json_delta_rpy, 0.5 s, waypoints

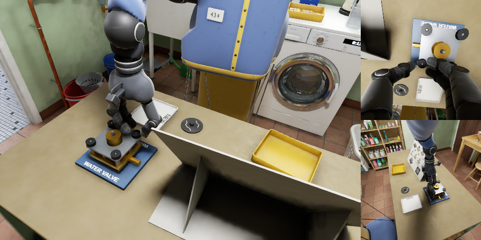R 687 -107 106, 0 0 -100, -8 -100 0, 25, tips 0 -25 177, 15 23 178, -15 23 178. Camera 1090 161 552, -71 -25 -66, -36 93 3

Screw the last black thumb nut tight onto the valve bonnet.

{"arm": {"position": {"x": -2.1, "y": -1.7, "z": -4.3}, "rotation": {"roll": 0.2, "pitch": 0.0, "yaw": 57.1}, "thumb": {"thumb_x": 0.0, "thumb_y": -0.1, "thumb_z": 0.0}, "index": {"index_x": 0.0, "index_y": -0.4, "index_z": -0.1}, "middle": {"middle_x": 0.0, "middle_y": 0.1, "middle_z": 0.0}}}
